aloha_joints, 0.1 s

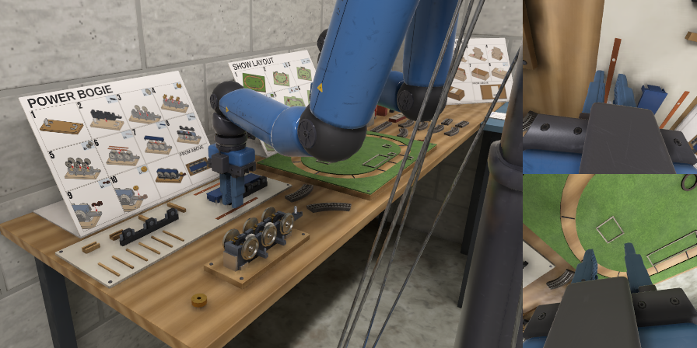R joints 39 -9 120 0 -112 1, 305 -400 117, 0 0 -100, -64 -77 0, 40. L joints -37 12 81 0 -94 110, 425 -44 34, -1 0 -100, 96 -28 -1, 17. Torso joints 818. Base. Camera 33 772 460, 34 -86 -37, -93 -37 0
[-0.643, 0.216, 1.412, 0.002, -1.636, 1.928, 0.18, 0.687, -0.150, 2.098, 0.000, -1.948, 0.010, 0.42, 0.818, 0.000, 0.000, 0.000]

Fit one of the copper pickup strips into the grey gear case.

[-0.644, 0.213, 1.397, 0.001, -1.612, 1.929, 0.18, 0.687, -0.150, 2.098, 0.000, -1.948, 0.010, 0.42, 0.818, 0.000, 0.000, 0.000]
